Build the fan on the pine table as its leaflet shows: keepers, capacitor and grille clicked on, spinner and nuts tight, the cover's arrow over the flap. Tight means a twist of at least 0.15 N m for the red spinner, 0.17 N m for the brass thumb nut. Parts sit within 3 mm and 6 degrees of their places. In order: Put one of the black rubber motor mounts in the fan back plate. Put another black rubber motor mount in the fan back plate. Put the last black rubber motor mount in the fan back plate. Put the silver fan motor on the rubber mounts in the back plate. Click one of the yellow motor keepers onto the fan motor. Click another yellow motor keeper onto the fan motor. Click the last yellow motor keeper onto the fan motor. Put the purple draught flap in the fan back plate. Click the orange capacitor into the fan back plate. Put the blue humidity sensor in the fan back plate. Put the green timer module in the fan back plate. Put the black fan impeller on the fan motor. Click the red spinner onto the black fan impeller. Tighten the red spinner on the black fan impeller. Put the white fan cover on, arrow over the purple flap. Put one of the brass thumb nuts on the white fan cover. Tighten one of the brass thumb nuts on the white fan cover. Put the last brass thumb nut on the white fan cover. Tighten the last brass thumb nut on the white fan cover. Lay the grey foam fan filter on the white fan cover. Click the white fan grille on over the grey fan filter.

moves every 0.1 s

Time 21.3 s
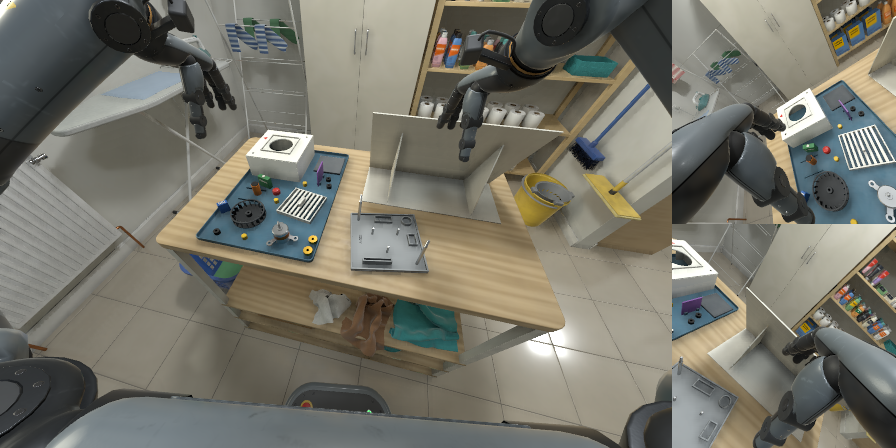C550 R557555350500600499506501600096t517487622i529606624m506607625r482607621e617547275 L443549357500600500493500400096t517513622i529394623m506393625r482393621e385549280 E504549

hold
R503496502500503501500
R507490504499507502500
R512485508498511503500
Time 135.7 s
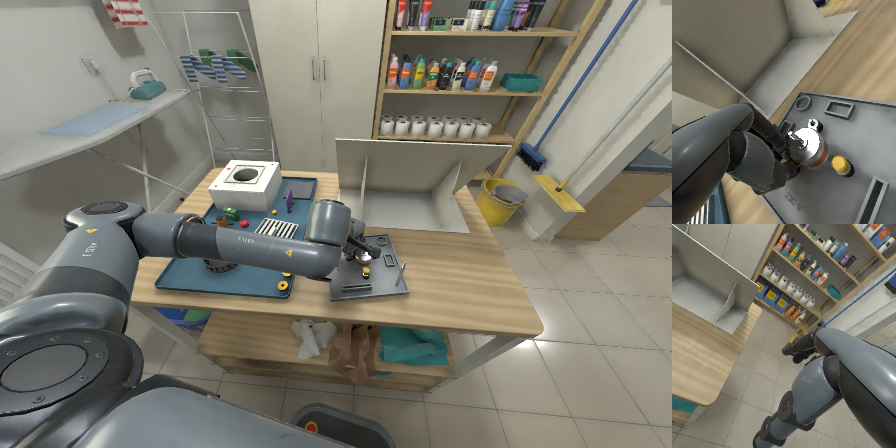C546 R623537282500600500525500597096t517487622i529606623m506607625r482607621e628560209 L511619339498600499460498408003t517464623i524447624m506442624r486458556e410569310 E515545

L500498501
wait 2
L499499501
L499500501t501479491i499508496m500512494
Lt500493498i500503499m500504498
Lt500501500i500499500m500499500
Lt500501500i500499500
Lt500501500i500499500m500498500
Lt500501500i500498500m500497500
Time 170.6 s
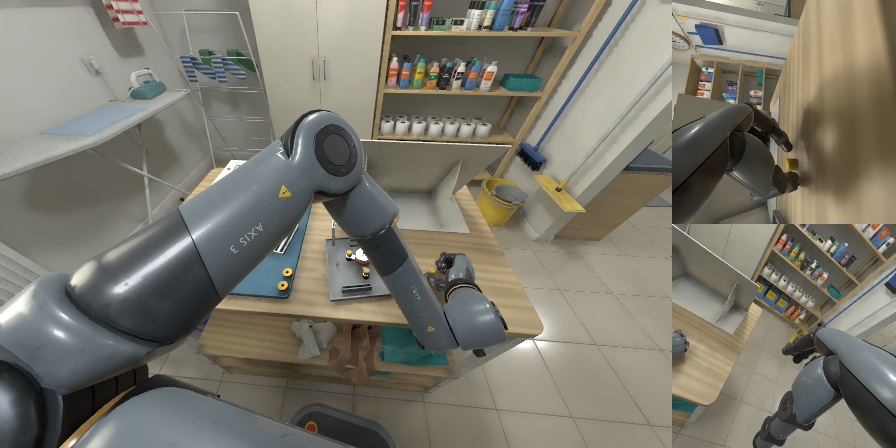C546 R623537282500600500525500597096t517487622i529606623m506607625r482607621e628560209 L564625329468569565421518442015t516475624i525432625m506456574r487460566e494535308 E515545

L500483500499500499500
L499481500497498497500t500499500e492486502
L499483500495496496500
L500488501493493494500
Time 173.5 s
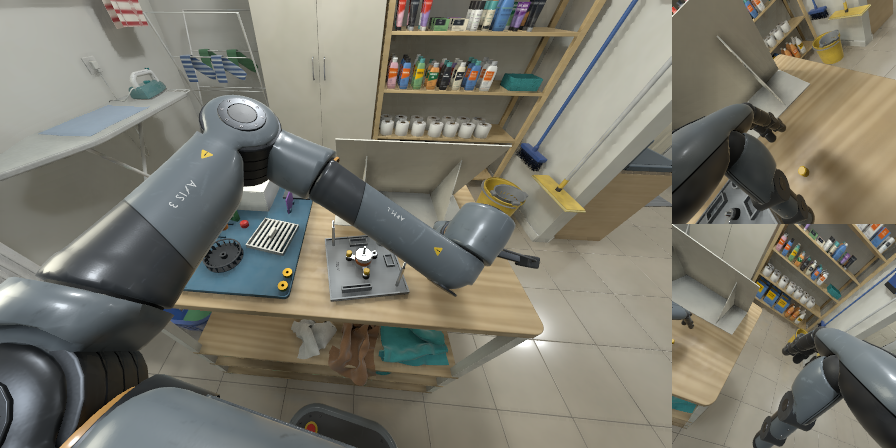C546 R623537282500600500525500597096t517487622i529606623m506607625r482607621e628559209 L564610327499600500469500405096t517513622i529394624m506396625r487460567e469535320 E515545

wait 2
Lm500499500
Lt500488502i500504501m500505500
Lt500483502i499510501m500511500
Lt500483501i499511501m500512500
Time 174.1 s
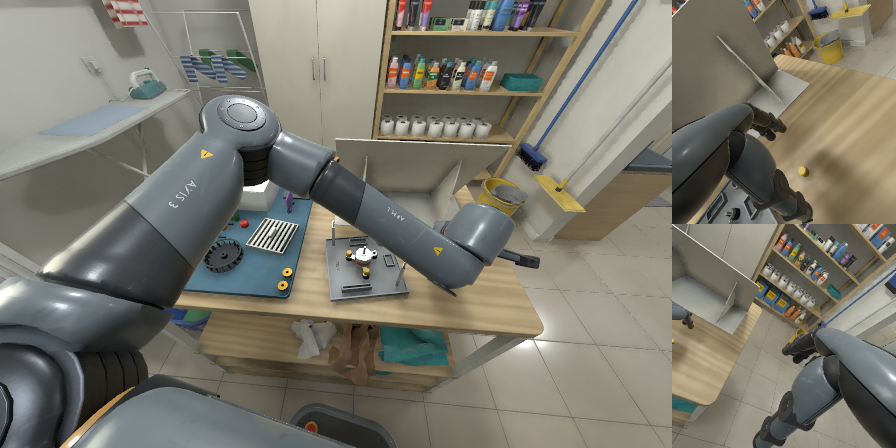C546 R623537282500600500525500597096t517487622i529606623m506607625r482607621e628559209 L564610327499600500469500405089t517504624i529399625m506398625r487460567e469535320 E515545

Lt500488500i499512500m500512500
Lt500488500i499512500m500512500
Lt500486500i499512500m500512500
Lt500483500i499512500m500512500
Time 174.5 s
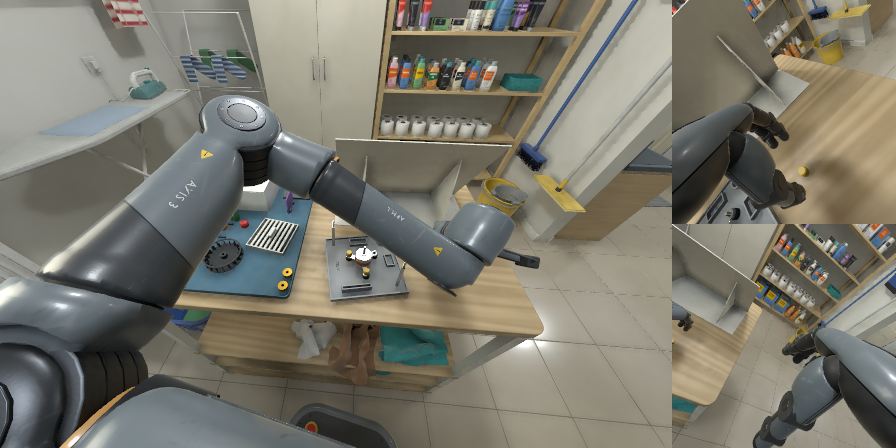C546 R623537282500600500525500597096t517487622i529606623m506607625r482607621e628559209 L564610327499600500469500405061t517490624i527412625m506412625r487460567e469535320 E515545

Li499512500m500512500
Lt500492500i499512500m500512500
Lt500499500i499511500m500512500
Lt500499500i499506500m500505500
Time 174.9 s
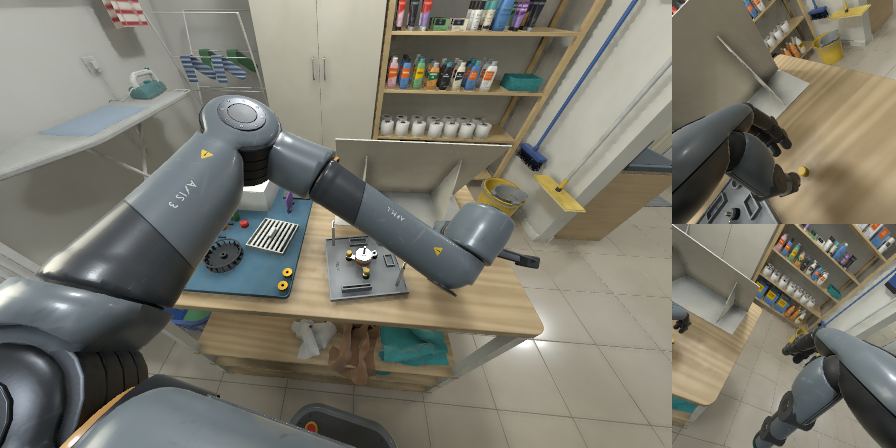C546 R623537282500600500525500597096t517487622i529606623m506607625r482607621e628559209 L564610327499600500469500405032t517476624i526427625m506426625r487460567e469535320 E515545

Lt500501500i500501500m500501500
Lt500494499i500503499m500502499r500500499
Lt500499500i500501500m500502500r500500501
L499503501t500496499i500503499m500503499r500500499
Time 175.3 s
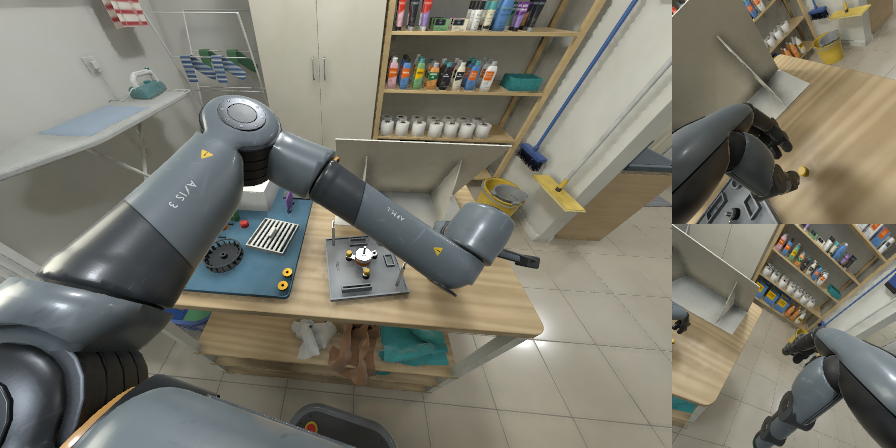C546 R623537282500600500525500597096t517487622i529606623m506607625r482607621e628559209 L564610327499600500469500405024t517473623i525432624m506432624r487460566e469535320 E515545

L499511503t501491498i500506499m500505499r500500498
L500519504t500501500i500500501m500501500r500501500e502508501
L500521504500500499500i500498501m500499501r500500501e505508500
L500520503
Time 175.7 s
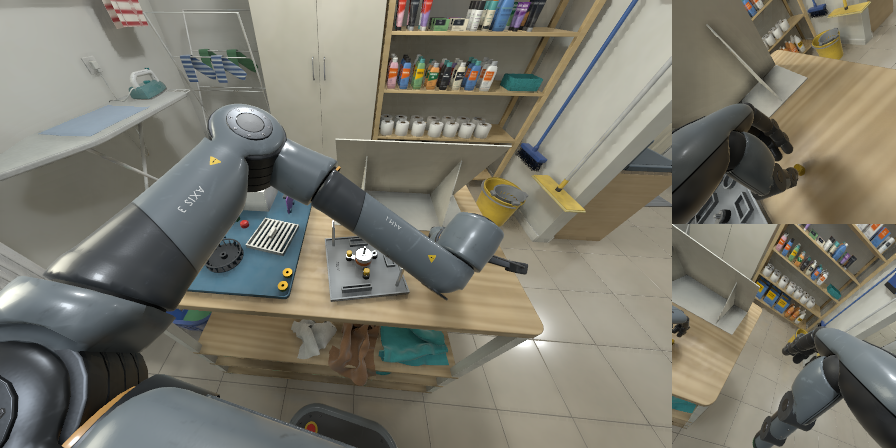C546 R623537282500600500525500597096t517487622i529606623m506607625r482607621e628560209 L564617329500600500469500405021t517471623i525434625m506434624r487460566e470538320 E515545

L499518501
L499515500
L500511500
L500508500
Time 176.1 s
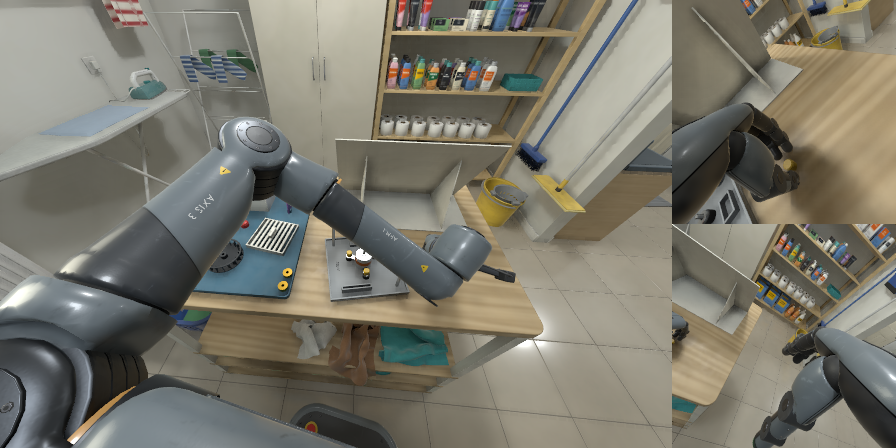C546 R623537282500600500525500597096t517487622i529606623m506607625r482607621e628560209 L564624329500600500469500405025t517474623i525432625m506433625r487460567e471542321 E515545

hold
hold
Lt500498501i500503500m500503500
Lt500496501i499506500m500505500
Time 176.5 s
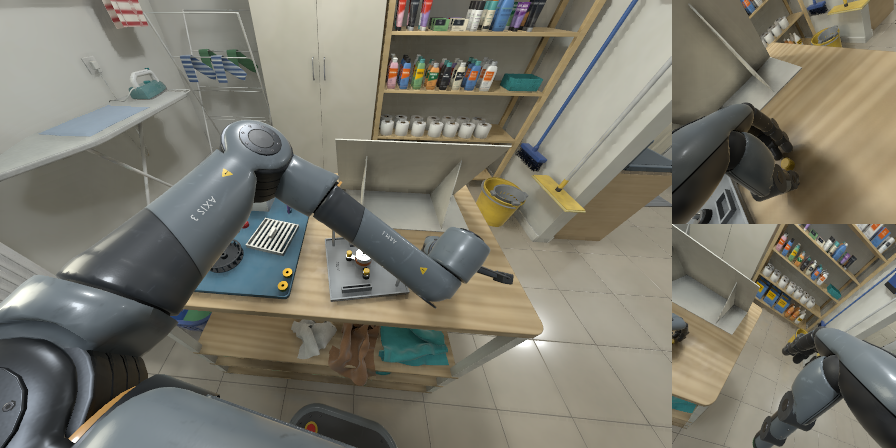C546 R623537282500600500525500597096t517487622i529606623m506607625r482607621e628560209 L564625329500600500469500405024t517474623i525433625m506433625r487460567e471543321 E515545

Lt500495500m500506500
Lt500494500i499506500m500506500
Lt500494500i499506500m500506500
Lt500495500i499506500m500506500
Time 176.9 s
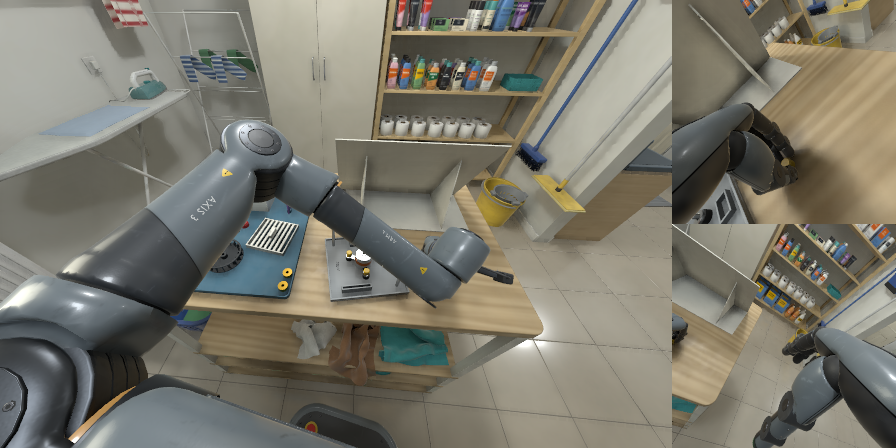C546 R623537282500600500525500597096t517487622i529606623m506607625r482607621e628560209 L564625329500600500469500405010t517467624i525441625m506441625r487460567e471543321 E515545

Lt500494500i499507500m500506500
Lt500495499i500503499m500502499
Lt501486495i500506497m500505496r500500498
Lt503478491i499510495m500509494r500500497
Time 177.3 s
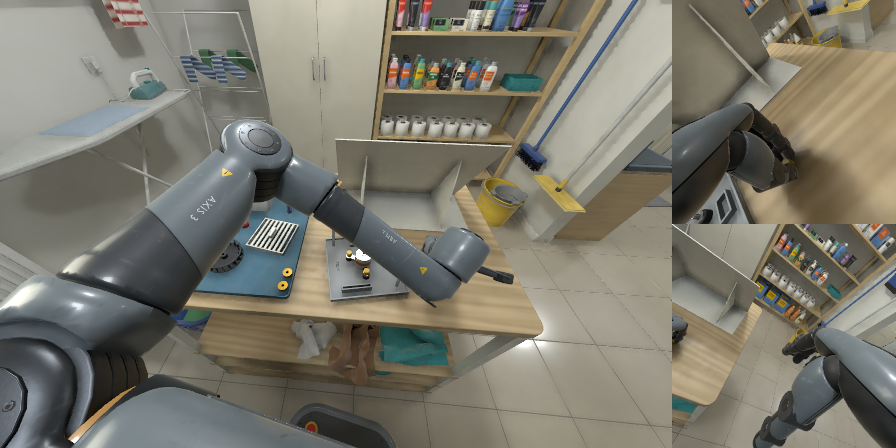C546 R623537282500600500525500597096t517487622i529606623m506607625r482607621e628560209 L564625329500600500469500405007t516466624i524443625m506442625r487460566e471543321 E515545

Lt503475490i499512495m500512494
Lt503479492i499511496m500511495r500500497
Lt502485495i499509497m500508497r500500497
hold
